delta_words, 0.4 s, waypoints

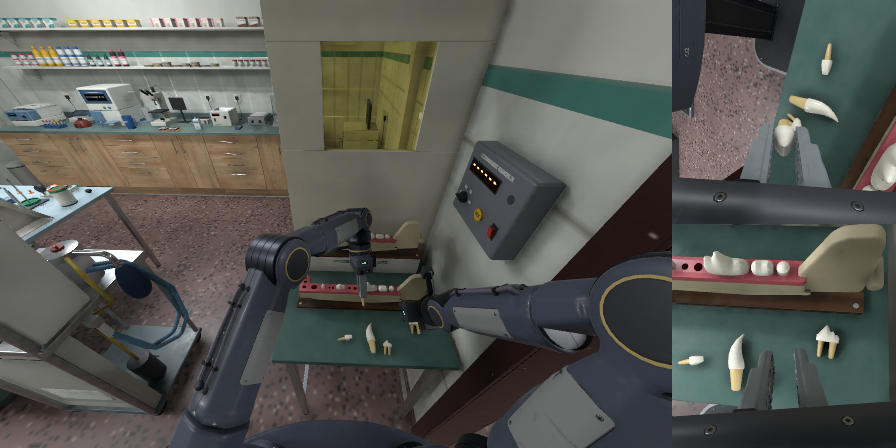R 215 603 357, -7 86 50, 99 1 12, 17. L 80 588 408, 8 84 -53, -12 54 83, 18. Base. Camera 789, 0 62 78, 100 0 0

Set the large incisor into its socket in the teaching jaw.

R right 49 down 12 away 11 tipnear 10 cw 7 tipright 2 L left 37 down 7 away 17 tipaway 5 cw 17 tipright 5 close 4 B500500500
